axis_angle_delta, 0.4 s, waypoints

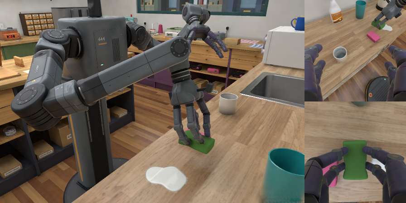R 678 -144 1000, 42 -8 -90, 8 -99 13, 30, tips 22 -24 175, 22 26 176, -22 31 176, -22 -32 176. L 495 250 1171, 60 -50 -62, -62 -78 2, 151, tips 22 88 176, 22 -88 176, -22 -88 176, -22 88 176. Camera 931 -684 1381, -57 71 -41, 78 62 -1

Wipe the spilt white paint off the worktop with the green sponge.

right position: -0.2 -5.5 -2.6; rotation: -0.88 0.08 -0.47 2.8; gripper: 2.7; thumb: 0.0 0.1 0.0; index: 0.0 -0.2 -0.1; middle: 0.0 -0.5 -0.1; ring: 0.0 0.6 -0.1
left position: 0.0 0.0 0.0; rotation: 0.24 0.39 0.89 0.1
